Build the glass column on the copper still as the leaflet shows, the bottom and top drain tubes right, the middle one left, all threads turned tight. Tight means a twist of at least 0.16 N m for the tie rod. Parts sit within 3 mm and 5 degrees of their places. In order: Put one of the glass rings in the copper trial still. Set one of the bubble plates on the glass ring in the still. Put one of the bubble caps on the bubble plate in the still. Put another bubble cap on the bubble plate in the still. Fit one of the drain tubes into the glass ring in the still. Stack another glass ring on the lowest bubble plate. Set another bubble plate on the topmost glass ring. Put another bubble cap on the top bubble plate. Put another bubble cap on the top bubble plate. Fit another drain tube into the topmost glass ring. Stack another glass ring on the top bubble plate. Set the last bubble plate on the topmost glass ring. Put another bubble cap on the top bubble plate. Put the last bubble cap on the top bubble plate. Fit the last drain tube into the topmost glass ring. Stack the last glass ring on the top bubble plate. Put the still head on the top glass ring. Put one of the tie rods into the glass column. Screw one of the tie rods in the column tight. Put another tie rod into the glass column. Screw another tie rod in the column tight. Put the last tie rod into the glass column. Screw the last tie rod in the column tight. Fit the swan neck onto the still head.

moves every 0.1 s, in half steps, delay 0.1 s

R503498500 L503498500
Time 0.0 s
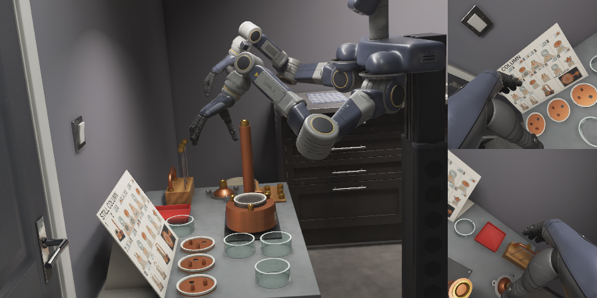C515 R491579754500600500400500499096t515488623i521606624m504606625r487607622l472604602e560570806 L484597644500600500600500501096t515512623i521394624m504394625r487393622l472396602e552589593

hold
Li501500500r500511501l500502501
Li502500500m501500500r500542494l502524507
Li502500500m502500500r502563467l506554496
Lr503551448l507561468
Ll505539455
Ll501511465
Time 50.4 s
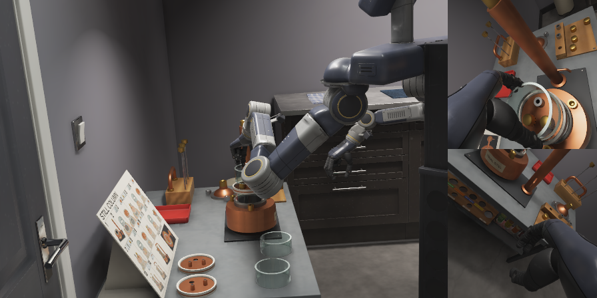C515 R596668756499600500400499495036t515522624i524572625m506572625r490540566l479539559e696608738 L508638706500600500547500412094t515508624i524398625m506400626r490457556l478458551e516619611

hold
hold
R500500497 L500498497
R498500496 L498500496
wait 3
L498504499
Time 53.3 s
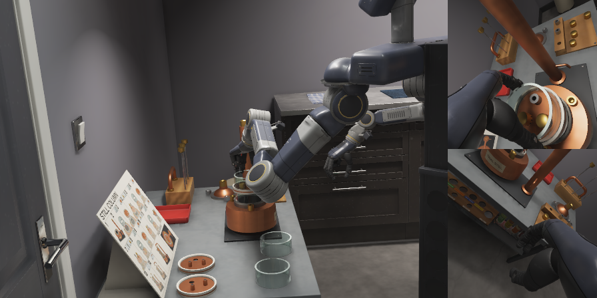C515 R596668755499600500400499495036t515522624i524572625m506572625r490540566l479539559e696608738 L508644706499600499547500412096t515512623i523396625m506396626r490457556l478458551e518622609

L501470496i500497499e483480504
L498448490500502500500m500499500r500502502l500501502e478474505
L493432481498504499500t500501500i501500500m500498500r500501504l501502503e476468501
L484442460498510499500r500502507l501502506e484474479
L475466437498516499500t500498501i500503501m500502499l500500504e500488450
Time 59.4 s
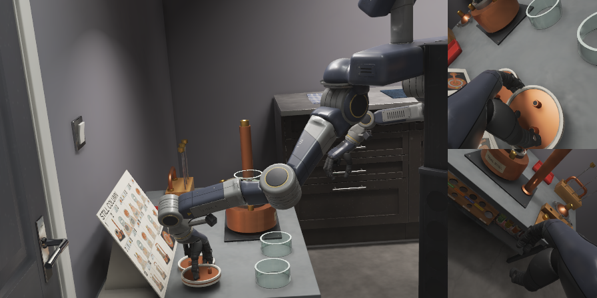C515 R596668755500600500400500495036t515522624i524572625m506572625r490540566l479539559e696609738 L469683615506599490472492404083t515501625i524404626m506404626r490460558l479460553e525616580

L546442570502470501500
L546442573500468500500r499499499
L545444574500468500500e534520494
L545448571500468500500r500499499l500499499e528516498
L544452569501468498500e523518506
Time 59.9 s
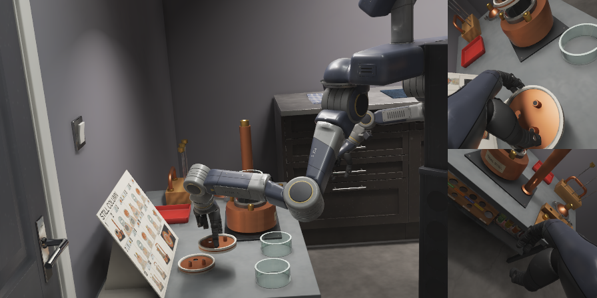C515 R596668755500600500400500495036t515522624i524572625m506572625r490540566l479539559e696608738 L481669635508599492501492400083t515501625i524404626m506404626r490459557l478459551e539624576

L538466558501474498500e518518510
L528484542500480500500t500481501r499498499e512514510
L516500524500488500500e509512508
L508510509501496498500e505508507
Le500502503
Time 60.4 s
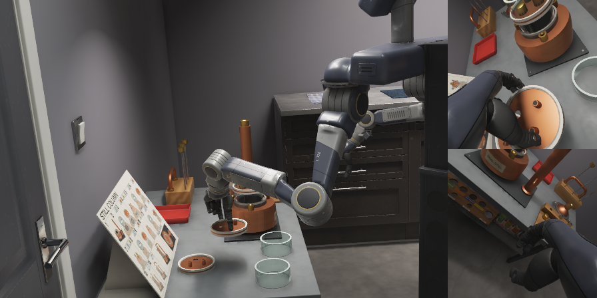C515 R596668755499600500400499495036t515522624i524572625m506572625r490540566l479539559e696608738 L488664647510599494521492402083t515501625i524404626m506404626r490457556l478458550e544629578

L503500500
hold
hold
hold
B502496506
B504490516
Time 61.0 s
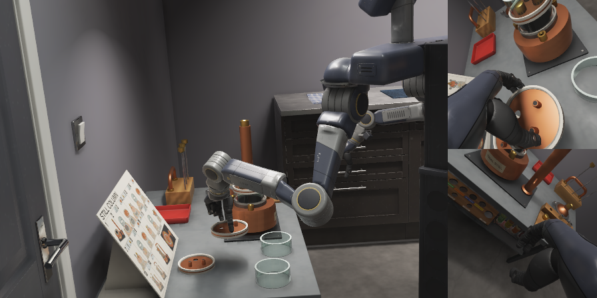C515 R596668755499600500400499495036t515522624i524572625m506572625r490540566l479539559e696608738 L488665647510599494520492402083t515501625i524404626m506404626r489457556l478458550e545630578

B507483527
B511476537
B514470547
B517465556
B519461563
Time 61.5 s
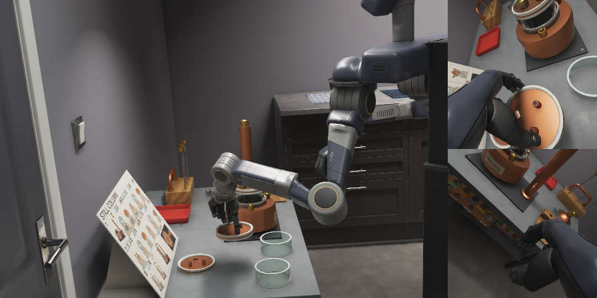C515 R587668761499600500401500484036t515522624i524572625m506572625r490540566l479539559e688608757 L492665641511599496532492405083t515501625i524404626m506404626r489457556l478458550e556629580

B521458569
B522456573
B523454575
B524453576
B524454575
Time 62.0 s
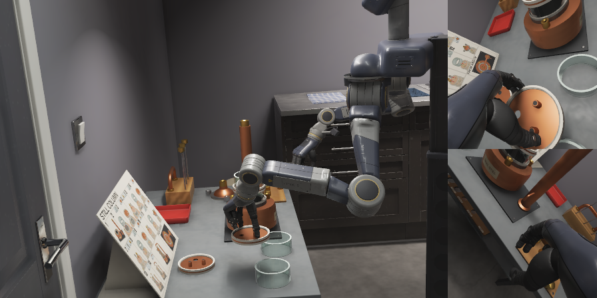C515 R565668771500600500408500460036t515522624i524572625m506572625r490540566l479539559e662608794 L503665632512599498553492416083t515501625i524404626m506404626r489457556l478458550e582629589

B522455573
B521458569
B519461563
B517466555
B514471547
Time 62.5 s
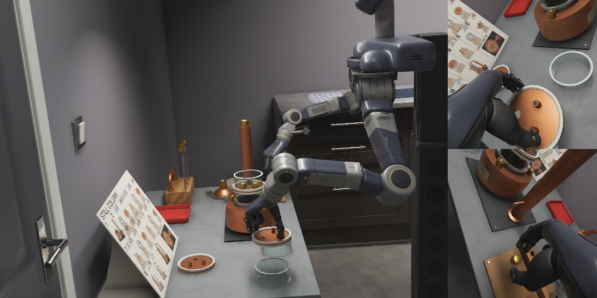C515 R536668776500600500424499435036t515522624i524572625m506572625r490540566l479539559e626608824 L518665624511599502576492436083t515501625i524404626m506404626r489457556l478458550e605630605

B511476538
B507482528
B504490517
hold
hold
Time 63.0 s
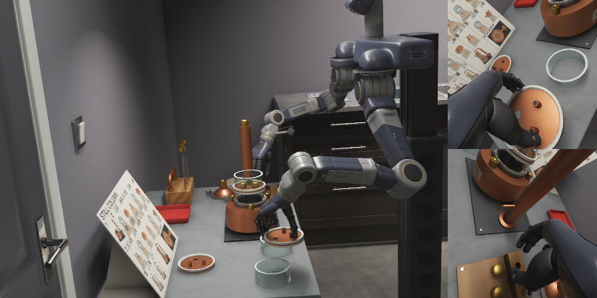C515 R524668775500600499434499425036t515522624i524572625m506572625r490540566l479539559e606608835 L526665623511599503584492446083t515501625i524404626m506404626r489457556l478458550e615630614

hold
hold
hold
hold
hold
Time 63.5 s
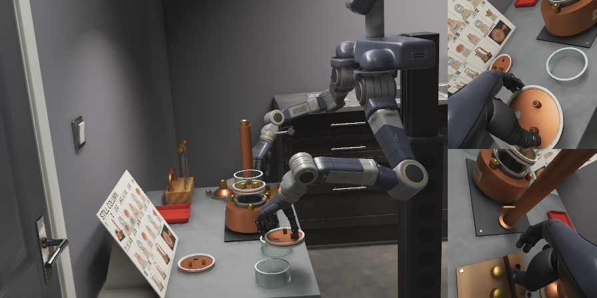C515 R524668774500600500434500425036t515522624i524572625m506572625r490540566l479539559e606608834 L526665622511599504584492446083t515501625i524404626m506404626r489457556l478458550e615630614

hold
R506500508500496500500 L502486504500498500500
R511504517500490500500 L500472513500496500500
R518508531499482502500 L494456532499488502500
R528510544497474500500 L489446553499480502500
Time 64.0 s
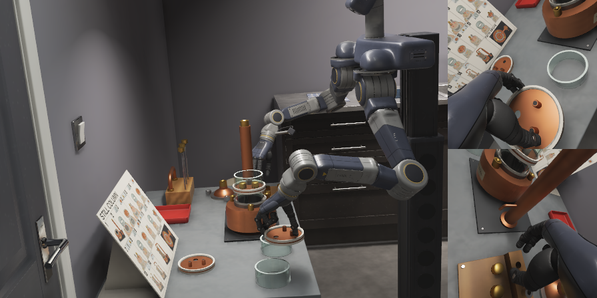C515 R525669776500600500437500423036t515522624i524572625m506572625r490540566l479539559e607608835 L526663623511599504585492448083t515501625i524404626m506404626r489457556l478458550e614629614

R535514555497468500500 L484444572500472500500
R536516559497466500500 L480446585500466500500t502481501i499511501m500510499
R536518559497464500500 L479450590499464502500
R535518558497464500500 L479454590499464502500e446500502
R535520558499464502500 L479458590500464500500e430494499
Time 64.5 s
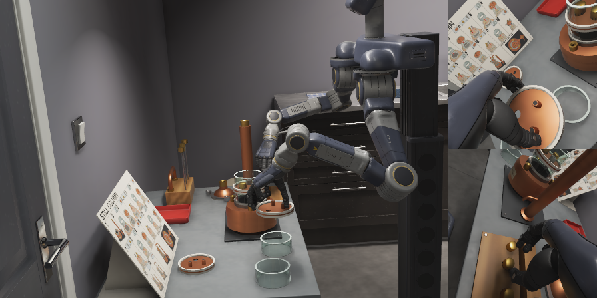C515 R533673791500600497462497407036t515522624i524572625m506572625r490540566l479539559e614608835 L521649643509599505596493473083t516502625i524404626m506404625r489457556l478458550e607631616

R536522559499464502500 L479458590500464500500e414490503
R533526554499468502500 L479458590500464500500e400486510
R528528544499472502500 L481458591502464501500e388478521
R519528527500482500500 L481458591502464501500e382472534
R510524513501492498500 L479460590503464500500t499481501e379466550
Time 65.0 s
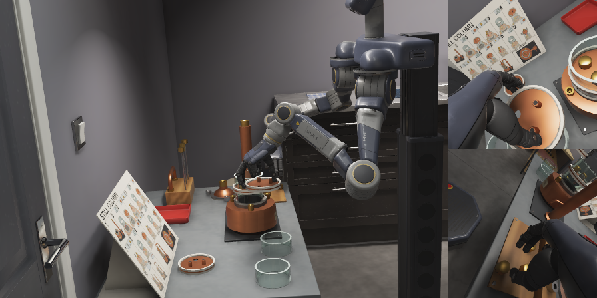C515 R542680806499600495493494400036t515522624i524572625m506572625r490540566l479539559e613608835 L514638669506600508600493507083t516502625i523404626m506404625r489457556l478458550e582628618

R505512504 L479464590501464498500e387464567
R503502500500498500500 L479468590501466498500e399462580
L481476588503466500500e418466582
L483490582503468500500e431458570
L487510562502476501500e457470548
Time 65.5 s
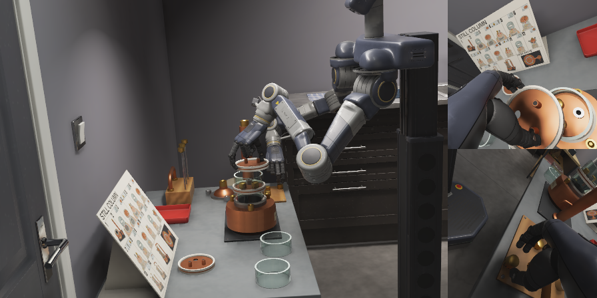C515 R543683808500600494497494400036t515522624i524572625m506572625r490540566l479539559e612609834 L508629694504599511591492540083t515502625i523404626m506404625r489457556l478458550e553618637

L492526538502484501500e484494531
L499532517e501510514
L502526504501498498500e509512502
L503512497e506506500
Le501502498
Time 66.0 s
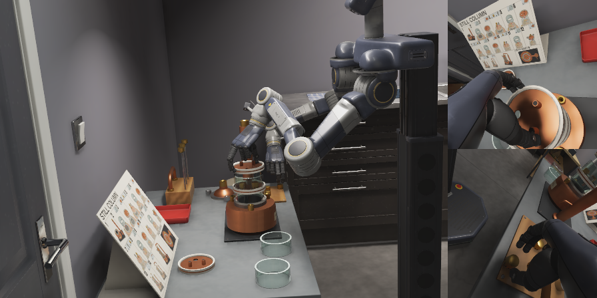C515 R543683808500600495497495400036t515522624i524572625m506572625r490540566l479539559e612609834 L505636704502599511585492552083t515502625i523404626m506404625r489457556l478458550e549616645

hold
hold
hold
hold
L504498495
L502498494
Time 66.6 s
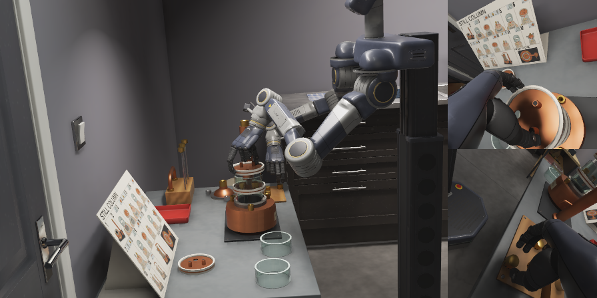C515 R543683808500600494497494400036t515522624i524572625m506572625r490540566l479539559e612609834 L505636704502599512585492552083t515502625i523404626m506404625r489457556l478458550e549616645

hold
L503496497
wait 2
L503506500500500503500
L503514500500498503500
L504518498
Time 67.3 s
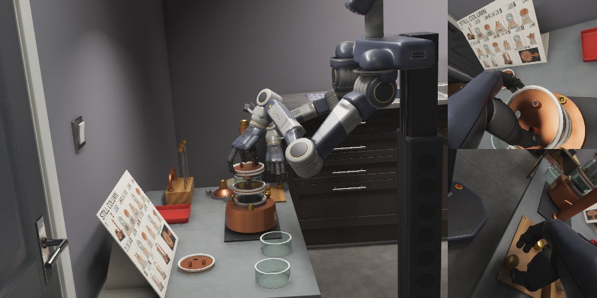C515 R543683808500600495497495400036t515522624i524572625m506572625r490540566l479539559e612609834 L505637704502599511585493552083t515502625i523404626m506404625r489457556l478458550e550617645

L501516498
L501508498
hold
hold
R500510497 L503498497t500491501i500506501m500505500
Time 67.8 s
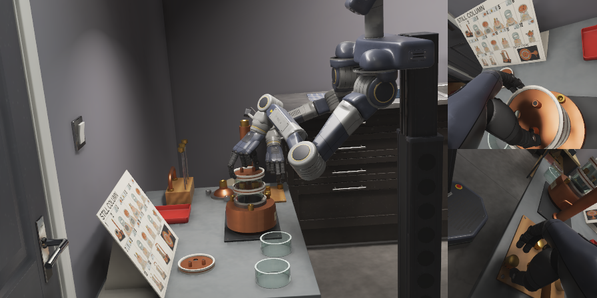C515 R543683808500600495497495400036t515522624i524572625m506572625r490540566l479539559e612609834 L505641704501599511585493553083t515502625i523404626m506404625r489457556l478458550e551619644

R498522499 Lt500501500i500501500m500501500
R498528499 Lt500501500i500498500m500498500
R501526498t500503501i500496500m500496500 Lt500502500i500497500m500497500
R503514497t500511501i500488500m500488500 L503486500t500503500i500496500m500496500
Rm500489500 L503472497t500504500i500496500m500495500r500501502l500501501
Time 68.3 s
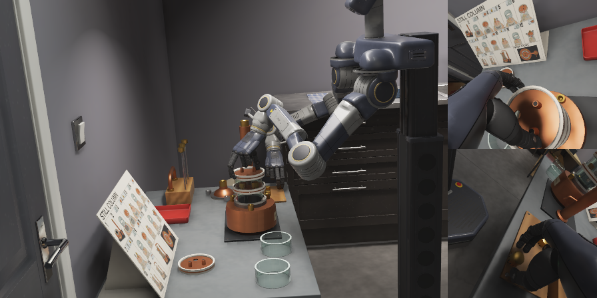C515 R543689808500600494497494400034t515522624i524572625m506571625r490540566l479539559e610612833 L505641704501599512585493553087t514504624i524402626m506402625r489457556l478458550e551619644

R501498498t500504499i500498499m500498499 L507464488499502502500r501504504l501502505
Rt500508497i499497498m500497498r500500498l500500498 L515464473497504500500t501503499i500497499m500496500r500501505l500501504e494484479
Rt501515495i499494498m500494497r500500497 L524482447497508500500t501504499i500497499m501496500r500501503l501502504e516498453
Rt501516495i499492498m500492497l501500497 L533506423496512502500r500499504l501501504e544518432
Rt501514496i499491498r500500497e497494503 L541524411493514502500l501501504e568530422
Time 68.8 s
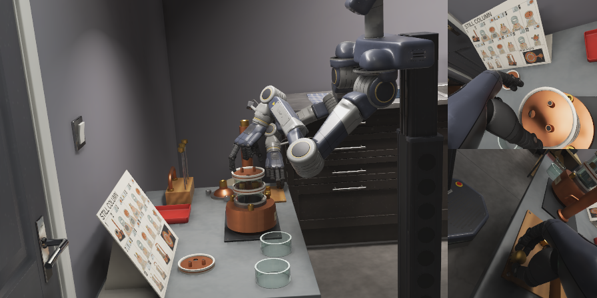C515 R543690808500600494497494400018t515531624i524564625m506563625r490540564l479539558e610612833 L508633698501600510586494550096t515510624i524396625m506395625r490459560l478460555e551617639

Rt501509498i499494499m499496499r500500497l501501497 L542536407493514502500i500499500r500499503l500499503e587532421
L541546411494512500500r500500502l500500502e603530424
Rr500500497l500500498 L540554416494512500500e615524432
Ri499494498l500500498 L536564420494512500500r500501501e623518441
R501498498t501511497i499493498m500495498r500501497l500500498 L532574428494510500500r500501501e621508453
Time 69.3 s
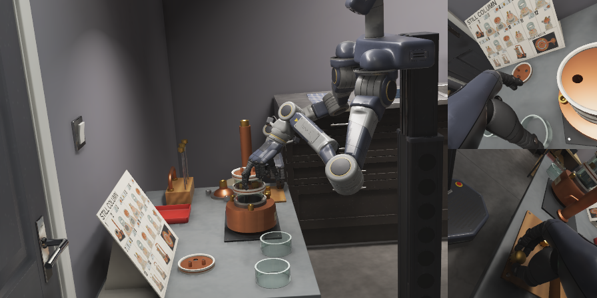C515 R543689808500600494497494400017t515531624i524564626m506562625r490540561l479540555e610611833 L518643676500600505592498540096t515512623i524395624m507394625r490459564l479461559e577625618

R501486498 L526584441494508500500e606498464
R503472497502502501500r500501498l500501498 L522594456497506500500e584492474
R505450491 L515594473497504500500e557494485
R507430480500504500500 L509586484
R511420462500510500500r500501499l500501499 L504562493
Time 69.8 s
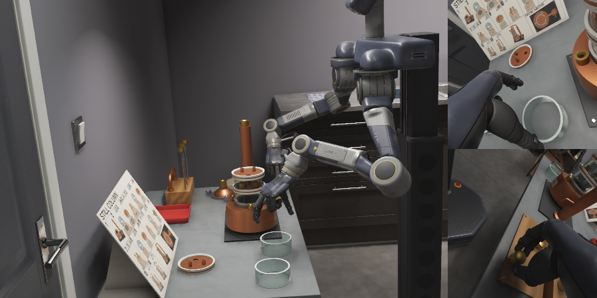C515 R543685807499600495496495400017t515531624i524563625m506562625r490541557l478541552e612609834 L525666660500600500595500532096t515512623i524395625m507394625r490460566l479461560e604625609

R516420443500516500500e539474509 L503536497
R521430429500520500500e539476507 L503516500
R523442417500520500500i499493498r499502499e536486501
R525450411498522499500e531492497
R525456408498524499500e524494497
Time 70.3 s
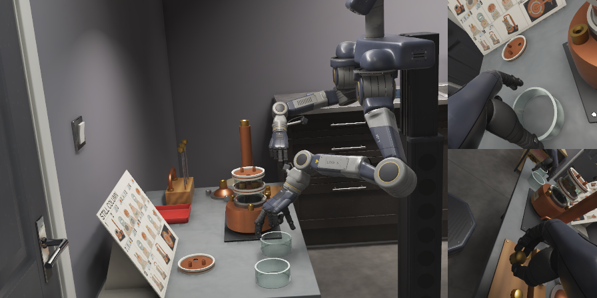C515 R547663790499600496482496402017t515531624i524563625m506562625r490542556l478542551e623602836 L525678659500600500595500532096t515512623i524395625m507394625r490460566l479461560e606626610

R523462404500526500500t500511497e513496497
R517464402500526500500e496500502
R509464403499526502500t501512497
R500462403497528500500t501511497
R488462406498528499500t501512497
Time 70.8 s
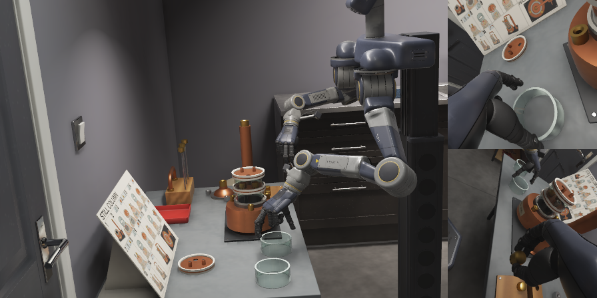C515 R552654766498600497461496408017t515531624i524563625m506562625r490543555l478542550e623602836 L525678659500600500595500532096t515512623i524395625m507394625r490460566l479461560e606626610

R475462408500528500500t501511497
R464462412499530502500
R454462417499530502500t501512497i499492498
R445462422500528500500
R438464427500526500500t501514496m500494498
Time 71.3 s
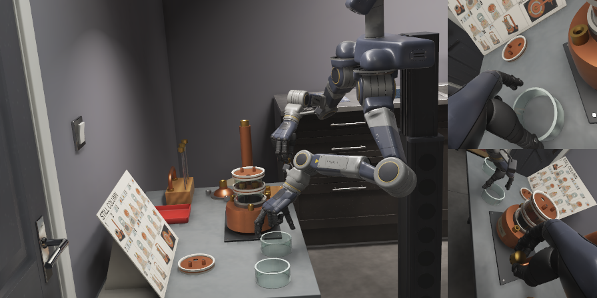C515 R544642739497600497436496423017t515531624i524563625m506562625r490543555l478542550e593615828 L525678659500600500595500532096t515512623i524395625m507394625r490460566l479461560e606626610

R433466431499526502500t502516495i498491497
R432468432499526502500m500493498e390484426
R430472434500524503500e400472426
R432474435500524503500e417470425
R443482444499522502500e440478434
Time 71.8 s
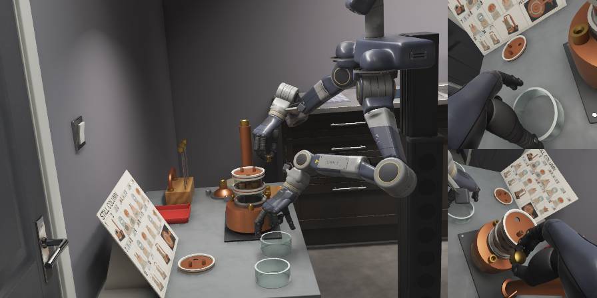C515 R524633719496600498419496442016t515531624i523563625m506561625r490543555l478542550e560613807 L525678658500600500595500532096t515512623i524395625m507394625r490460566l479461560e606626610

R455496457499516502500e462486449
R474508475499510502500
R489512491
R500510500t501514496i499492497m500495498
Rt500511497i499493498m500497499
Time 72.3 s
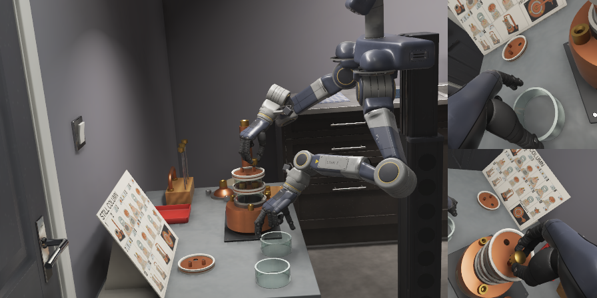C515 R513633709496600498412495453016t515531624i523563625m506561625r490543555l478542550e550610796 L525678658500600500595500532096t515512623i524395625m507394625r490460566l479461560e606626610

hold
Rm500496498
Rt501511497
R502498501
R502498504 L502500504
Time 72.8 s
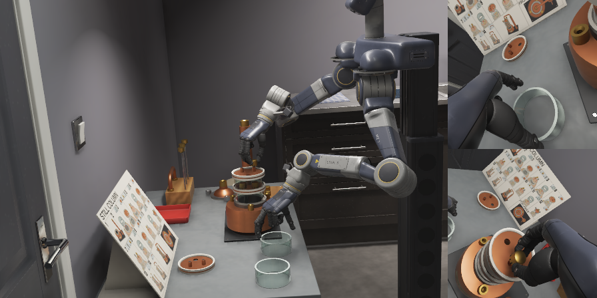C515 R513633709495600498412495453017t515531624i523563625m506562625r490543555l478542550e551611796 L525678658500600500595500532096t515512623i524395625m507394625r490460566l479461560e606626610

hold
hold
hold
R500510503 L502498501
R502520504498500499500
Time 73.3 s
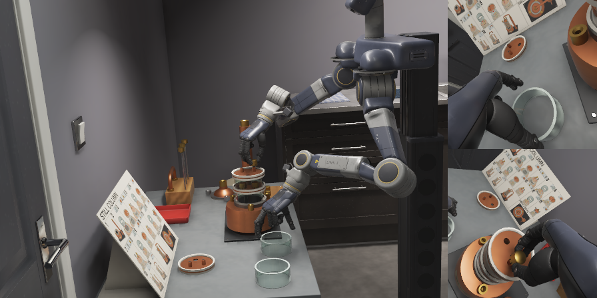C515 R513633709495600498412495453017t515531624i523563625m506562625r490543555l478542550e551611796 L525678659500600500595500532096t515512623i524395625m507394625r490460566l479461560e606626610

R502524504
R502524501
R502514501
hold
hold
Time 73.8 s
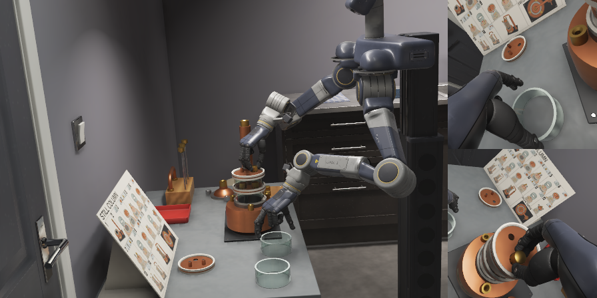C515 R513639710496600497412495453017t515531624i523563625m506562625r490543555l478542550e554614797 L525678659500600500595500532096t515512623i524395625m507394625r490460566l479461560e606626610

Rt501508498i499494498m500497499
Rt500503500i500498500m500499500
Rt500499500i500501500m500501500
Rt500498500i500502500m500502500
Rt500497500i500504500m500504500
Rt500497500i500504500m500504500
Rr500499501l500500501
Rm500502500r500498504l500499504
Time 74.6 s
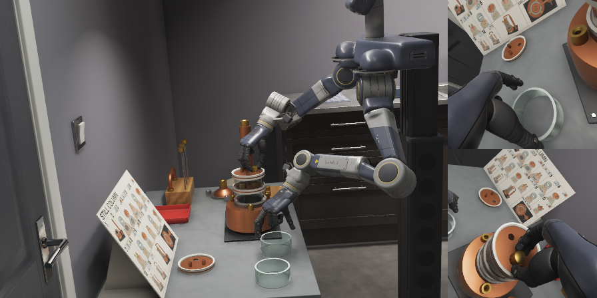C515 R513639710496600497412495453023t515527625i524566626m506565625r490543555l478542550e554614797 L525678659500600500595500532096t515512623i524395625m507394625r490460566l479461560e606626610

Rl501497504
Rm500501500l501498505
R502498501r500500502
R502488501r500500502
R503474503l500500502
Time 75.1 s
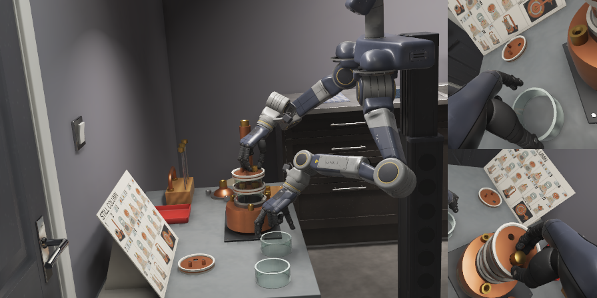C515 R513639710496600497412495453027t515526625i524568626m506568625r490541560l478539556e554614797 L525678659500600500595500532096t515512623i524395625m507394625r490460566l479461560e606626610

R515466510500494500500r500500502
R526464519502486501500t500496500i500503500m500504500r500500502l500500502e501482524
R541476532502478501500t500495500i500504500r500500502e519492542
R558494543500470500500r500500502l501500501e542506556
R565508550500466500500r500500502l501500501
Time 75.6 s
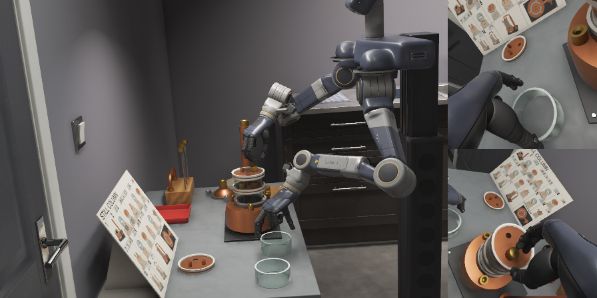C515 R518632714496600497417495444033t514523625i524571626m506571625r490541563l478539558e555611802 L525678659500600500595500532096t515512623i524395625m507394625r490460566l479461560e606626610

R568516552501464498500
R566520552501464498500r500499501
R560524553501464498500r500499501
R552526554501462498500
R540526555500462497500
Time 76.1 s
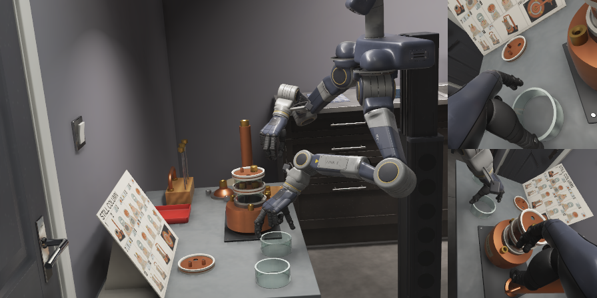C515 R536636728497600497440495420036t514521625i524572626m506572625r490540565l479539559e575616819 L525678659500600500595500532096t515512623i524395625m507394625r490460566l479461560e606626610

R526524559500464497500
R517524561500464500500e561480536
R507526563500464500500
R494526566500464500500
R483526567501462498500
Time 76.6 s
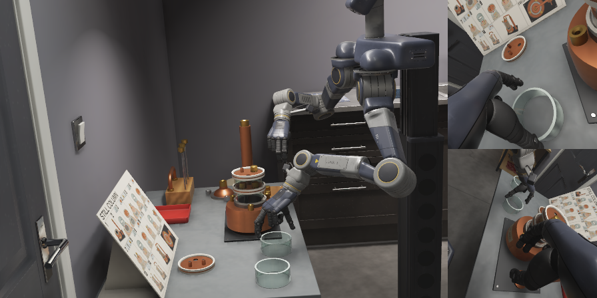C515 R543643744499600496472495404036t514521625i524572626m506572625r490540566l479539559e595613830 L525678659500600500595500532096t515512623i524395625m507394625r490460566l479461560e606626610

R473526569501462498500
R465528570500462500500
R459534570499464502500
R458548569502464501500
R462562564502466501500
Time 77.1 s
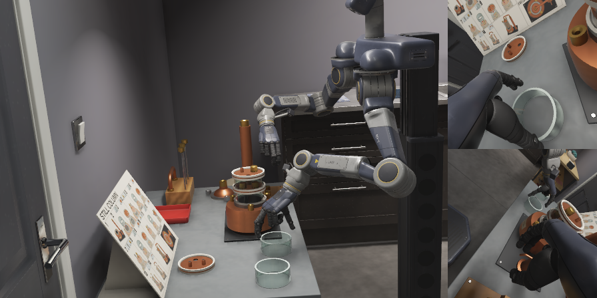C515 R534652764501600495507495400036t514521625i524572626m506572625r490540566l479539559e593611831 L525678659500600500595500532096t515512623i524395625m507394625r490460566l479461560e606626610

R469576552500472500500e463502488
R477588540500480500500e469508484
R487590525502488501500e478518479
R495582512502494501500
R499558504
